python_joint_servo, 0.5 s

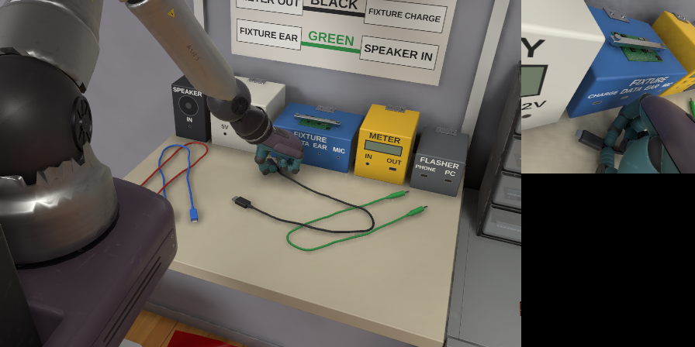R joints -18 69 -28 95 50 -6 16, 602 -101 -5, 9 6 -99, 61 -79 0, 0, tips 18 37 106, 19 53 107, 7 43 71, -10 40 63, -21 39 57. Torso joints 814. Base. Camera -256 -306 579, 80 23 -55, 28 -96 1
arm.servo_j([-0.307, 1.201, -0.495, 1.653, 0.878, -0.099, 0.273])
arm.gripper.move(0.000)
arm.move_thumb(0.018, 0.037, 0.106)
arm.move_index(0.019, 0.053, 0.107)
arm.move_middle(0.007, 0.043, 0.071)
arm.move_ring(-0.010, 0.040, 0.063)
arm.move_little(-0.021, 0.039, 0.057)
torso.move(0.814)
base.move(0.000, 0.000, 0.000)

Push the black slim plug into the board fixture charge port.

arm.servo_j([-0.318, 1.168, -0.504, 1.682, 0.875, -0.090, 0.270])
arm.move_thumb(0.018, 0.041, 0.105)
arm.move_index(0.020, 0.050, 0.106)
arm.move_middle(0.007, 0.044, 0.068)
arm.move_ring(-0.011, 0.041, 0.060)
arm.move_little(-0.021, 0.040, 0.055)
